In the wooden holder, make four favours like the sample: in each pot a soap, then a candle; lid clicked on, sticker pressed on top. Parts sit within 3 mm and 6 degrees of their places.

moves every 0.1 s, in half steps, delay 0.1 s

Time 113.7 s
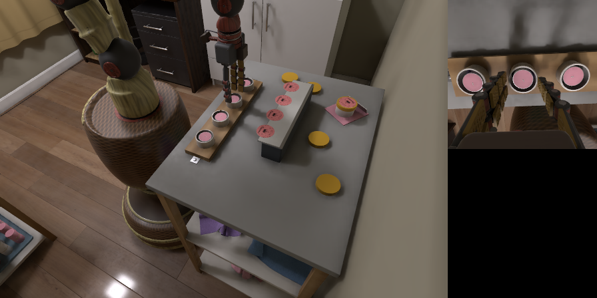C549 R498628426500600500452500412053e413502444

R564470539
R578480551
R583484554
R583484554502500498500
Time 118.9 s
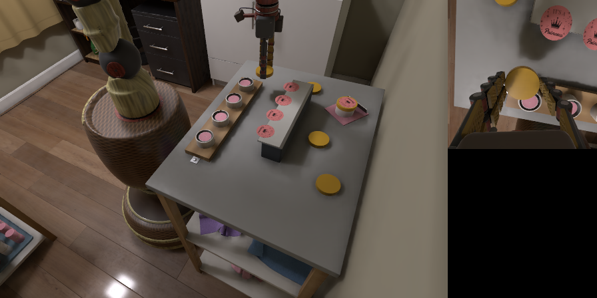C549 R522625444500600500478500402058e431504444

R484504491
hold
hold
hold
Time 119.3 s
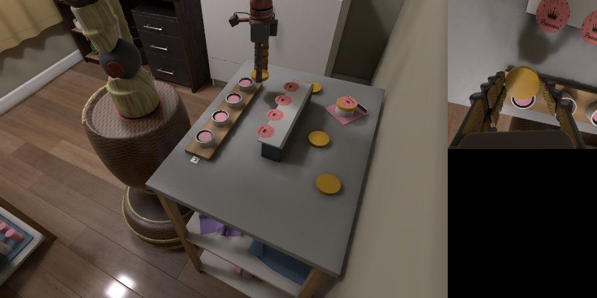C549 R520626443500600500480500402058e430503444

hold
R498496498
hold
R498494498
hold
R498496498
hold
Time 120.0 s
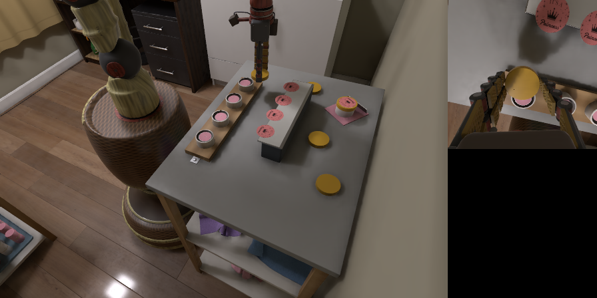C549 R520625443500600500480500402058e430503444

R496498499
R484502501
R468508504
R457510508
R451510509
